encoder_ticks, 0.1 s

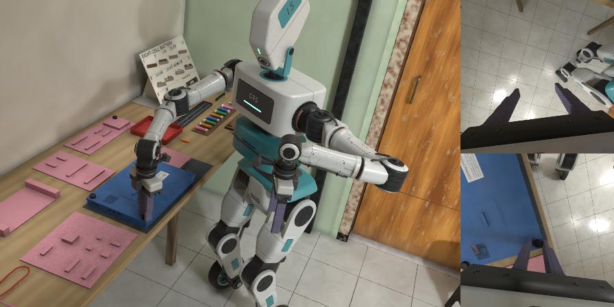R joints 80 -7 -87 39 -99 85 -138, 572 18 49, 0 0 -100, -7 100 0, 29. L joints 80 89 -70 133 -83 97 9, 304 355 175, 0 -1 -100, -57 -82 1, 94. Torso joints 366. Base. Camera 1185 1168 1094, -55 -66 -51, -81 58 12
2960,1969,1058,2491,917,3015,481,29,2962,3058,1252,3556,1106,3153,2153,94,366,0,0,2048

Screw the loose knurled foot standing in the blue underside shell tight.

2960,1968,1058,2490,918,3015,477,29,2962,3058,1252,3556,1106,3153,2153,94,366,0,0,2048
